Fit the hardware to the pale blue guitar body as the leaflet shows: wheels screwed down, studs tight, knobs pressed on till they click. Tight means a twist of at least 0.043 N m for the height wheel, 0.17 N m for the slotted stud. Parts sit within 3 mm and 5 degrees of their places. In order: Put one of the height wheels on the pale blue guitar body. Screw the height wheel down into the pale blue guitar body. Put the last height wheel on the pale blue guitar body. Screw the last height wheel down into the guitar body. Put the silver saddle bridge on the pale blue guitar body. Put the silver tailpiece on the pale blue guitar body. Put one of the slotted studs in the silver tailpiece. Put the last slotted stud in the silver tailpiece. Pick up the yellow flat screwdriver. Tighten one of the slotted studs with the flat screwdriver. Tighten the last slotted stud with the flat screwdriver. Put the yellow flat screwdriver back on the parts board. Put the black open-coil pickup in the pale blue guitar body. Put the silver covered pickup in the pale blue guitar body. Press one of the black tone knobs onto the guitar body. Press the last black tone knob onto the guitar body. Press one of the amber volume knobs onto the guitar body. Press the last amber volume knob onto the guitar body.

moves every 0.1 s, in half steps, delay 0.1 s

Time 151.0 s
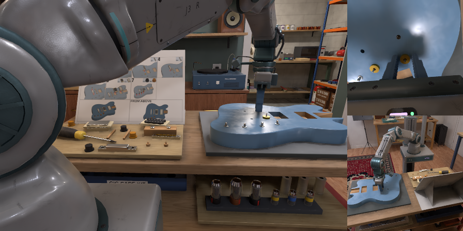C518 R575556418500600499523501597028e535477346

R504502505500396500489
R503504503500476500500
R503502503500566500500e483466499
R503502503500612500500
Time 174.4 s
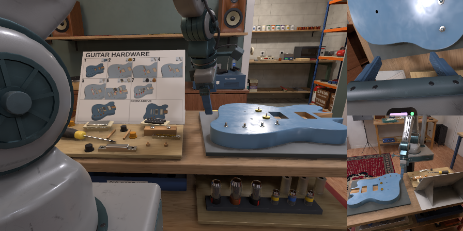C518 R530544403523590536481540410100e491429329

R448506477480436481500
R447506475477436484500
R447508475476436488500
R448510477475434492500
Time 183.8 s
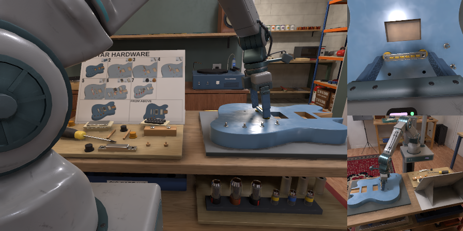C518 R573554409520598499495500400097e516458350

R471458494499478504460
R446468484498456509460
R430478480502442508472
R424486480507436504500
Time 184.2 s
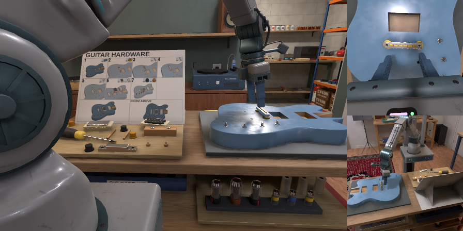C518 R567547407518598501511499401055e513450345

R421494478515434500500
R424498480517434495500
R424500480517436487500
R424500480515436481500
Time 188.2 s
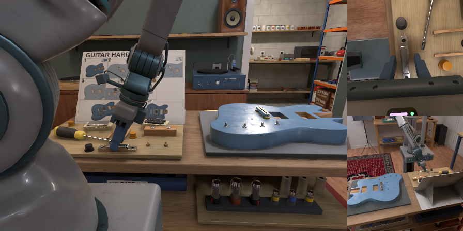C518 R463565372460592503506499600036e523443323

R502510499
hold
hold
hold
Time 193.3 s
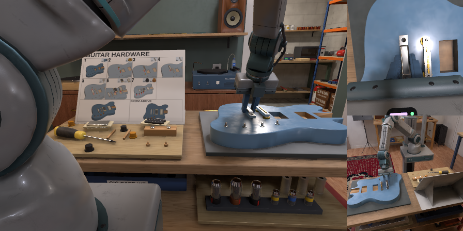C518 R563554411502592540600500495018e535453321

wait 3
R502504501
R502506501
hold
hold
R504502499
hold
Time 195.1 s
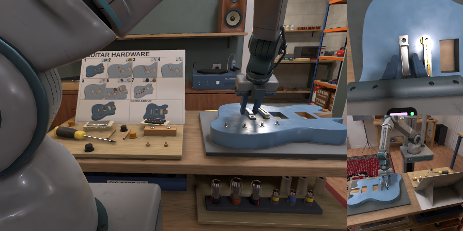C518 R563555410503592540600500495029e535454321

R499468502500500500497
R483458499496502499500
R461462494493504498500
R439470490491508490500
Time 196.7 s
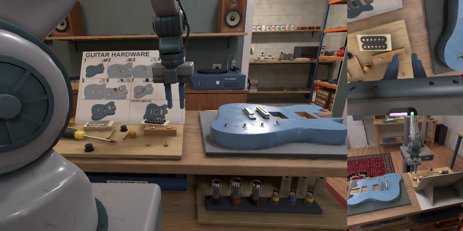C518 R502547398505599511598497479026e492429328

R477530492483502507500
R491520496
hold
R502504499501500502500
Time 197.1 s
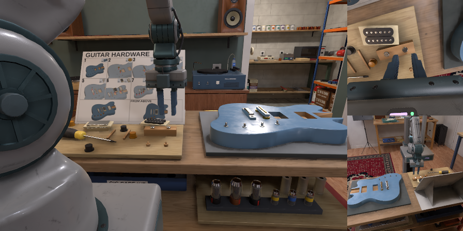C518 R497551397501600500597499478026e493432333

hold
R504502501
R502504501
R502512499
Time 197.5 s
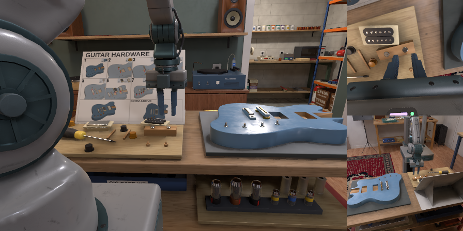C518 R497551397501600501597500478026e493432333

R502522499498502501500
R502528499
R502530501
R504528501e489506513
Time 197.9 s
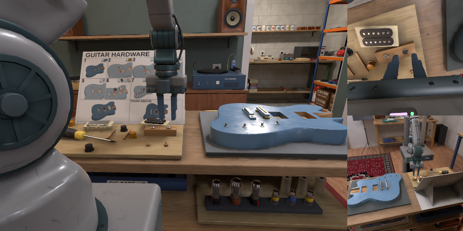C518 R497556396500600500597500477026e494434336

R504526499e489504513
R504522499
R502516499
R500514500
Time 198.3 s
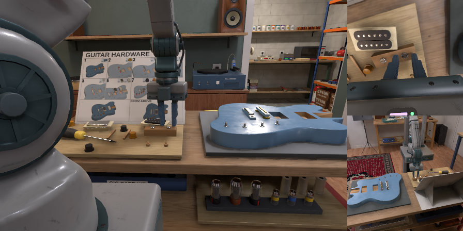C518 R497560396500600500597500477026e496436338

R502512501
R502510501
hold
R502504499
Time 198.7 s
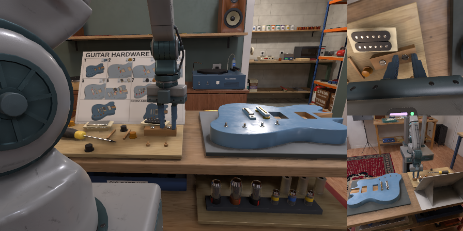C518 R497562396500600500597500477026e496437340

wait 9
R502504499
hold
hold
R504502501
R504502501500500500485
hold
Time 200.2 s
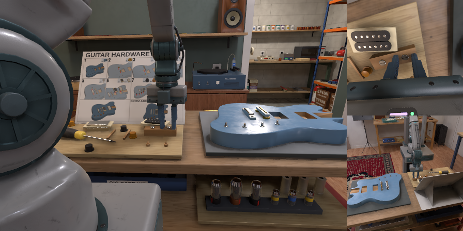C518 R497562396500600500597500477023e496437340

R502502501
hold
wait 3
R502482499
R502460501
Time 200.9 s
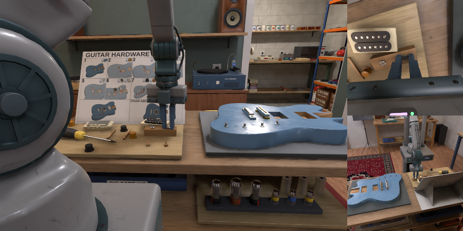C518 R497562397500600500597500477014e496437340

R509442502506496498500
R518436503510492493500
R546436508524488483500
R574442513539486475500
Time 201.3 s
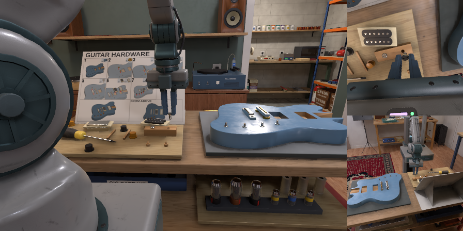C518 R500549397504600506598497481014e493431332

R601456513542486474500
R620470512535484476500
R625486509518482483500
R626496504503482489500
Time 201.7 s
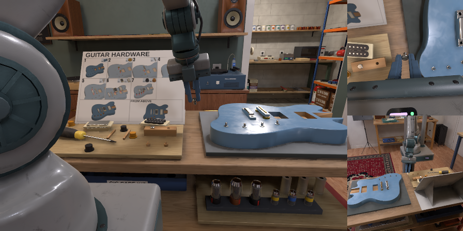C518 R521541400519592534598483489014e492426321

R619502502489484499500
R612506500477486506500
R599508497464486514500e561538518
R586510495460486520500
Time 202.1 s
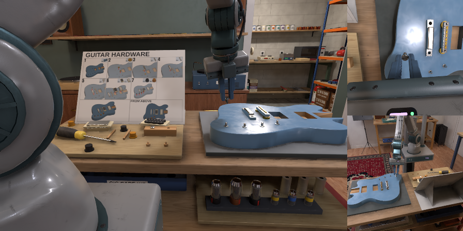C518 R545541400515595526599484502014e508432321

R573510494462490521500
R563512495471492516500
R549516497482492509500
R537520498491492505500
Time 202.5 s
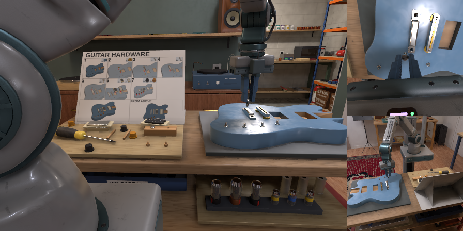C518 R559543399501600502599498512014e524446328

R521516500
hold
hold
hold
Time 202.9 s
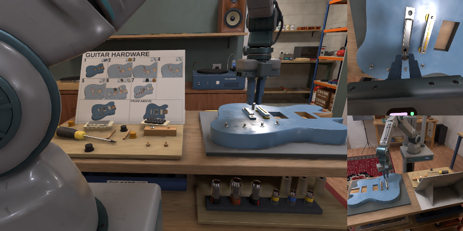C518 R562545399500600500599500515014e527451330

R503510503
R503516503
R502520501
R502518501
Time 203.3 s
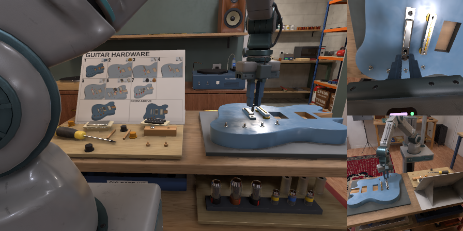C518 R562547399500600500599500515014e527451330

R502518501
R503520503
R503520503
R503518503
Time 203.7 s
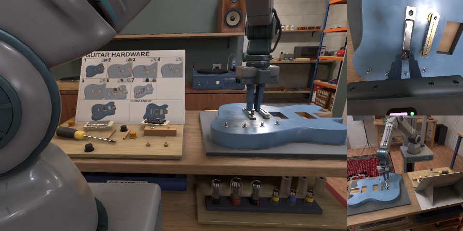C518 R562550399500600500599500515014e528452331

R502514501
R502512501500502500500
R502508501500516500500
R502504501498530501500
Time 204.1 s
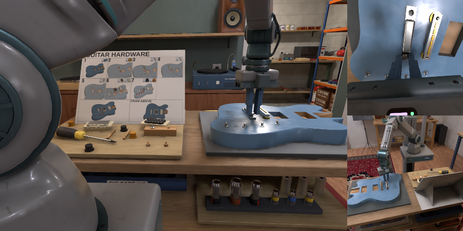C518 R562553399500600500599500513014e529453332

R501502502498536501500
R501502502500538500500
R501502502500538500500
R501502502501536502500
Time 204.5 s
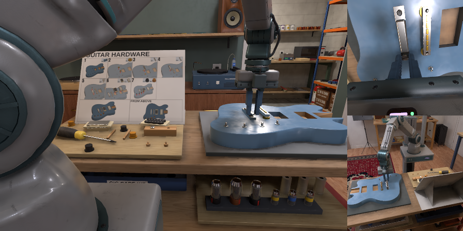C518 R562553399500600500599499487014e527453334

R502502501501522502500
R502502501500508500500
hold
hold
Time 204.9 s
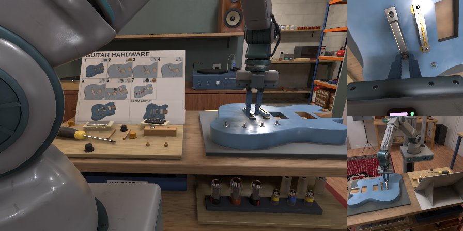C518 R562553399500600500596500473014e526453335

R502502501500500500509
hold
hold
hold
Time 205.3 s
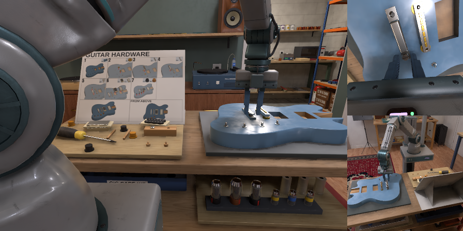C518 R562553399500600500596500473023e526452335

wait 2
R498484501
R488468501500500500503
R466466503506498498500
R441476506513496494500
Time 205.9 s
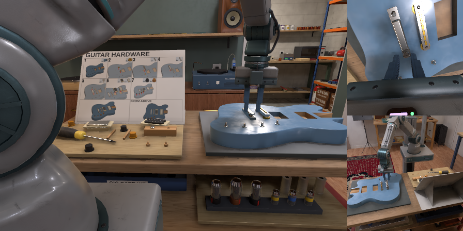C518 R561549399501600500596499473026e524450334

R422484509527494486500
R408488511541492476500
R397492510543490476500
R386496509536490480500
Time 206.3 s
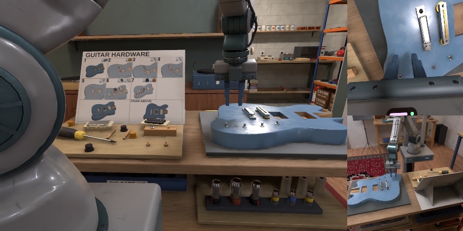C518 R545545401510598518597494477026e512437326

R381500506521492486500
R378502503505492495500
R381502498490490503500
R389506496477490508500
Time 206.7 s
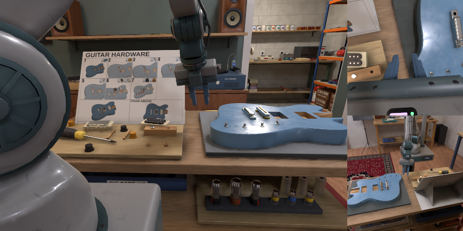C518 R519544402519592536597487482026e493428324

R396510494465492516500e464500518
R404514491458494520500e486512533
R421518491462494519500e490516540
R434522494469494517500
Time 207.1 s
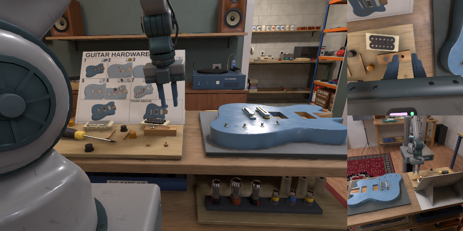C518 R497546400509598516599493489026e489428327

R453528496480494512500
R473532499490496507500
R489522499
hold
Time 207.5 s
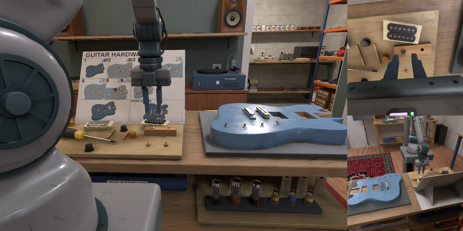C518 R486551399500600500600500494026e490432335

hold
hold
R502514501
R502524499
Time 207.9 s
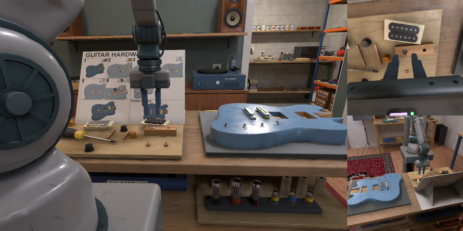C518 R485552399500600500600500494026e490432335

R502530499500498500500
R502528499
R502526499
R502526499
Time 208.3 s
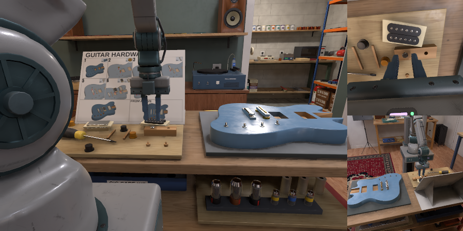C518 R485557399500600500600500495026e491434338

R502522501
R502516501
R504512501
R504512499
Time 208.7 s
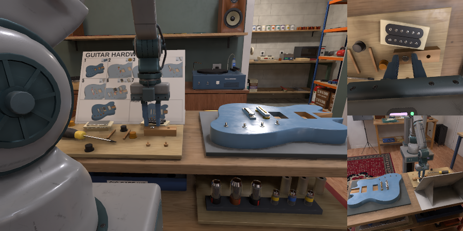C518 R485561399500600500600500495026e492436341

R502510499
R502506501
R502504501
hold
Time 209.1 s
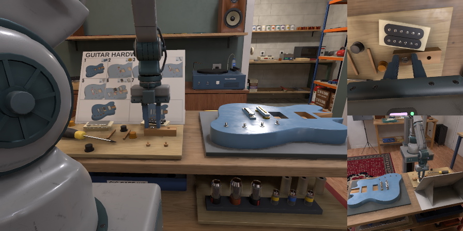C518 R485562399500600500600500495025e492437342

hold
hold
R502502501500500500485
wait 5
R502482499
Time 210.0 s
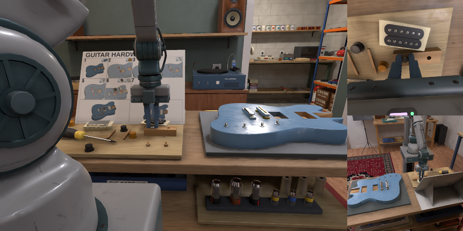C518 R485562399500600500600500495014e492437342

R504460501
R509442502503498497500
R521434507509496495500
R547434518524496489500
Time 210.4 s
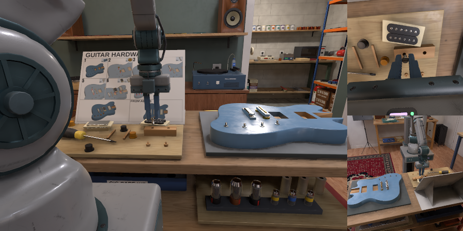C518 R486553399502600502600498496014e490433337

R576442528536494482500
R604458537544492477500
R620472541542492478500
R626486542529492484500
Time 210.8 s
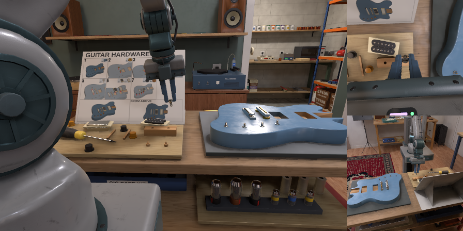C518 R503542406514595528599486498014e488427326

R627496537514492490500
R626502535503492495500
R625504532496492499500
R620504527481494505500e564542522
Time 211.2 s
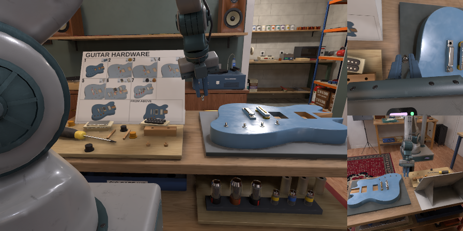C518 R528540414518591537598480503014e500431326

R610506523468494511500
R599508520461494515500
R586510518461494517500
R575510514467494515500
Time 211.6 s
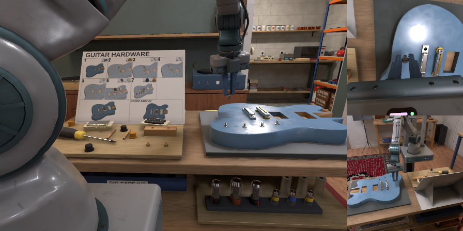C518 R550541418508598516599490511014e518445333

R566512513476496511500
R551518513487496506500
R536522511492498502500
R521516507
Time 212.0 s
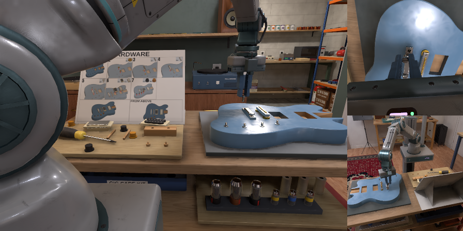C518 R562544420500600501599499515014e527462344

R509506504500500500500
hold
hold
hold
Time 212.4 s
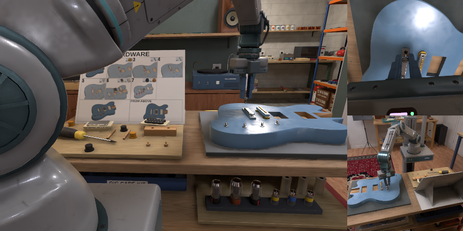C518 R563545421500600500599500515014e528466346

hold
R504502505
hold
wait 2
R505508503
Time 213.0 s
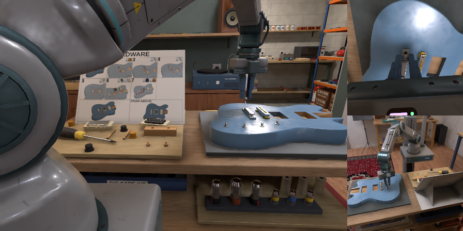C518 R563545421500600500599500515014e528466346

R505516503
R505520503
R505518503
R505518503
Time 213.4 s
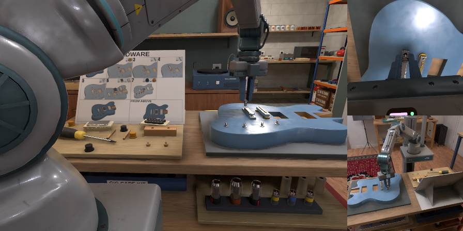C518 R564548421500600500599500515014e528467346

R503520503
R503520503
R502518501
R502516501
